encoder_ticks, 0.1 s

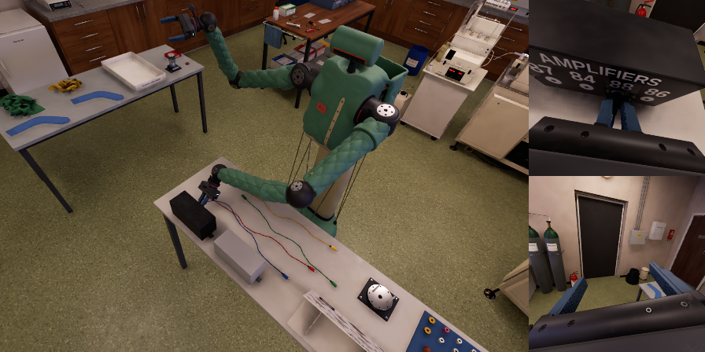R joints 13 61 41 123 -132 71 0, 600 -719 723, 96 -26 -7, -22 -92 33, 110. L joints 76 3 -110 82 -150 75 106, 832 -209 50, 71 8 -70, 10 -100 -1, 14. Torso joints 849. Base. Camera 1250 610 1326, -49 -44 -75, -73 67 8
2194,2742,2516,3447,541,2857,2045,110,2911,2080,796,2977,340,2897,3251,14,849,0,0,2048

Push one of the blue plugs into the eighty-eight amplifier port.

2195,2742,2513,3445,540,2855,2046,110,2911,2079,794,2964,326,2886,3252,0,849,0,0,2048
